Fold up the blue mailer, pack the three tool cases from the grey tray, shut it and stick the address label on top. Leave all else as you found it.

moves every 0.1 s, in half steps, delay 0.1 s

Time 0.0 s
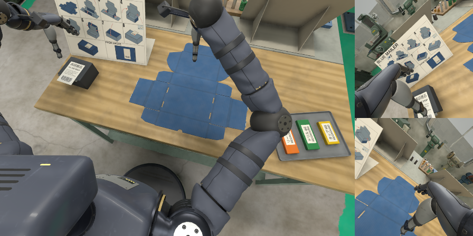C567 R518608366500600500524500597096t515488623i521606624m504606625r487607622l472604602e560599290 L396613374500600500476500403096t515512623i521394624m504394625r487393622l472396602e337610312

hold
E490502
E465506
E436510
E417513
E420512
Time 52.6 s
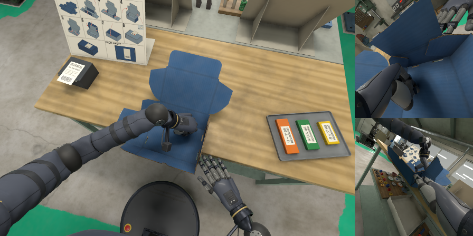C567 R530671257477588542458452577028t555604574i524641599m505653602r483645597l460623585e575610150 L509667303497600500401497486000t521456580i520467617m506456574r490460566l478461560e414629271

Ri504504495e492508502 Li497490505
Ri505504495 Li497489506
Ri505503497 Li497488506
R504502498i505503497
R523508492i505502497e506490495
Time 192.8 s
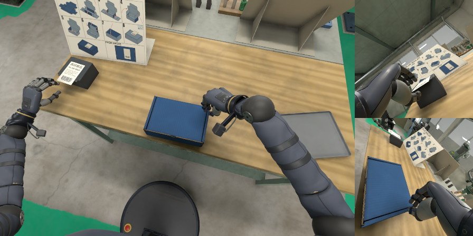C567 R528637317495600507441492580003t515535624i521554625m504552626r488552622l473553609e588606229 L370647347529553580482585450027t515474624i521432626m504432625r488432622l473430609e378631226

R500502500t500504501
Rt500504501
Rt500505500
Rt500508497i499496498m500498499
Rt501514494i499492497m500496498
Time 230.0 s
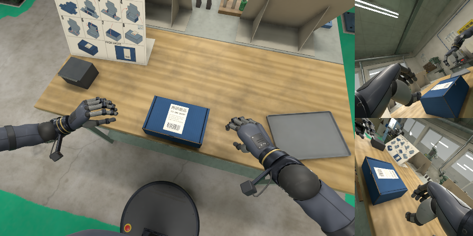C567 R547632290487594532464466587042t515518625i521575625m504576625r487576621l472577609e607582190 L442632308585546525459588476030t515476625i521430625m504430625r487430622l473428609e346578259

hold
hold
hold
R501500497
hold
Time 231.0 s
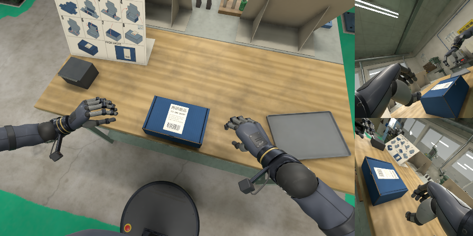C567 R542633294488595529464469588037t515521625i521574626m504573625r487573621l472573609e605590198 L442632308585546525459588476030t515476625i521430625m504430625r487430622l473428609e346578259

R431506550483502493500t500505500i500493500m500495500r500495500l500494500
R430506549483502493500t500505500i500493500m500495500r500495500
R430506549483502493500t500505500i500494500m500495500r500495500l500495500
R432506548483504492500t500505500i500493500m500495500r500495500l500495500
R433506550484504494500t500505500i500493500m500495500r500495500l500495500e440516597
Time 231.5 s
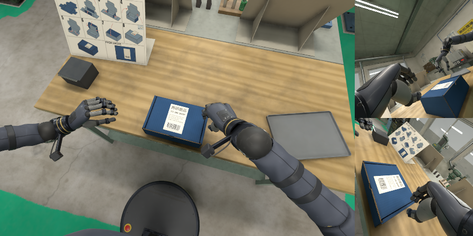C567 R525635306494599514464485592022t515528625i521565626m504566625r487566621l472566609e594603221 L442632308585546525459588476030t515476625i521430625m504430625r487430622l473428609e346578259

R433506550486502493500t499506500i500493500m500495500r500495500l500495500
R434508547486502493500t499506500i500493500m500494500r500495500l500495500
R441514539488502494500t500506500i500493500m500494500r500495500l500495500
R453520531491500495500t500506499i500493499m500494499r500495500l501495500
R467528520t500506500m500494500r500495500l501495500
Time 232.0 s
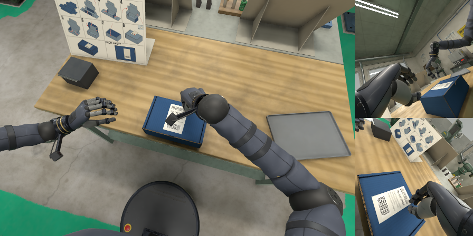C567 R507638318500600499466501594005t515537625i521555626m504558626r487558621l472558609e576606245 L442632308585546525459588476030t515476625i521430625m504430625r487430622l473428609e346578259

R477530513t500505500m500495500r500495500
R486530509t501508497i500495498m500499499r500496500l500498500
R492528506t502519492i499490496m500497497
R496526502t501511496i499493498m500499499
R500522500t501503499i500496499m500500501
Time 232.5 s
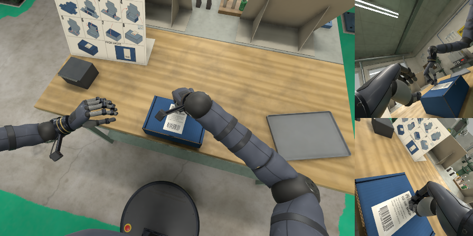C567 R501646322501600497466503594000t515543624i521551626m504552624r487552622l473553609e569608248 L442632308585546525459588476030t515476625i521430625m504430625r487430622l473428609e346578259

R503516501i500497499
R504516505t502508497i500496498
R504516509497502499500t503519492i499490495m500497498
R505516511t505529486i498485493m501494497
Rt504526489i499489495m501496498
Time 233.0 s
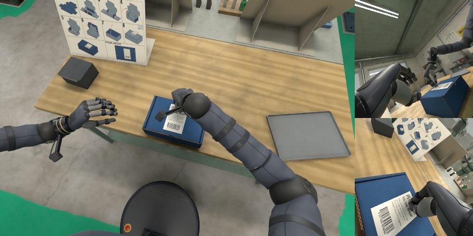C567 R501647323501600497466503594000t514541624i521547625m504550624r487551622l473553609e568609249 L442632308585546525459588476030t515476625i521430625m504430625r487430622l473428609e346578259

Ri498490495
Rt504520492i497494497m500498499
Rt504516494i497494497
R507510501t506526487i498488494m500494497
R513488498t505515493i499497498m500501499r500506501l499506501
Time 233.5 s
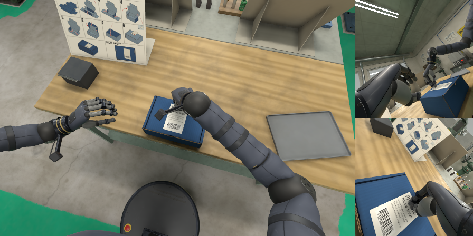C567 R501647324501600497466503594000t512545623i521548625m504551624r487551622l473553609e568609249 L442632308585546525459588476030t515476625i521430625m504430625r487430622l473428609e346578259

R521464497500500500500t503492500i501514502m500514502r500511500l498512501
R535452486505498502500t504477501i501522500m500518501r500520500l499520500
R552458471508496503500t503477502i501520500m500520501l501517500e558482464
R572470461512496506500t501479501i500514499r501509500l501512499e575482440
R588480456514496507500i500506500r500507500l501506499
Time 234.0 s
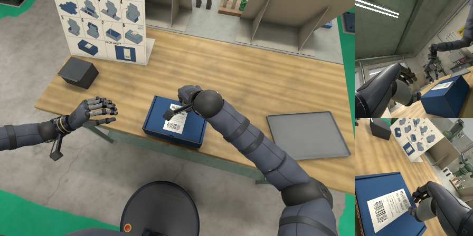C567 R511638320499600502465498594030t515526624i521571626m504572626r487571622l472574610e581605241 L442632308585546525459588476030t515476625i521430625m504430625r487430622l473428609e346578259

R593486454514496507500i500503500r500504500
R592486452514496507500l500501500
R592486452514494507500
R595486453514494507500
R595486453514496507500
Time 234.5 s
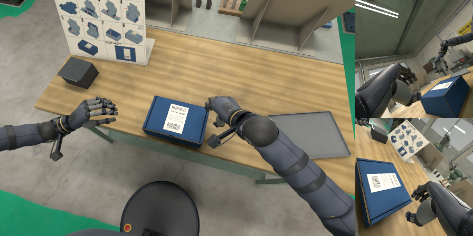C567 R534634308493599515462484591042t515519624i521575626m504575626r487575622l472578609e598599218 L442632308585546525459588476030t515476625i521430625m504430625r487430622l473428609e346578259

R588486456514496507500
R552492475
R516498492
R499502503500500500500
hold
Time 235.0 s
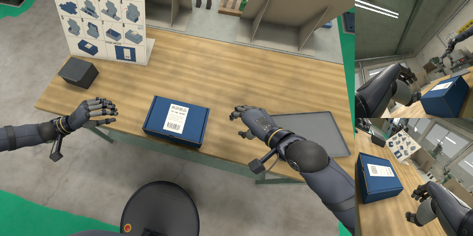C567 R551631300489596524460474588042t515519624i521575626m504575626r487575622l472577609e606586199 L442632308585546525459588476030t515476625i521430625m504430625r487430622l473428609e346578259

R500500500
hold
hold
hold
hold
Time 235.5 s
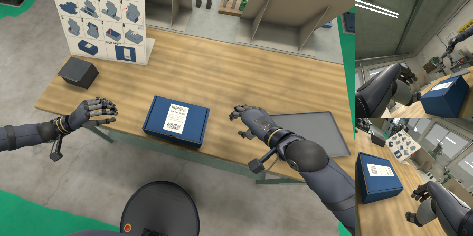C567 R551631300489596524460473588042t515519624i521575626m504575626r487575622l472577609e606586199 L442632308585546525459588476030t515476625i521430625m504430625r487430622l473428609e346578259

hold
hold
hold
hold
hold
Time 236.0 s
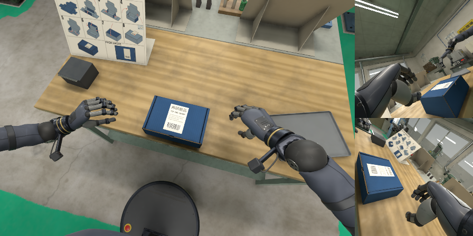C567 R551631300489596524460474588042t515519624i521575626m504575626r487575622l472577609e606586199 L442632308585546525459588476030t515476625i521430625m504430625r487430622l473428609e346578259

hold
hold
hold
hold
hold
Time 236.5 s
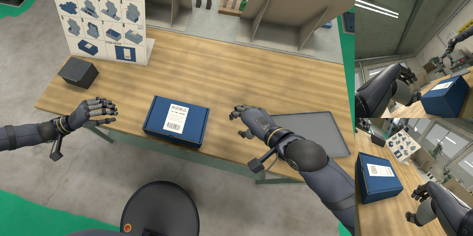C567 R551631300489596524460474588042t515519624i521575626m504575626r487575622l472577609e606586199 L442632308585546525459588476030t515476625i521430625m504430625r487430622l473428609e346578259

done
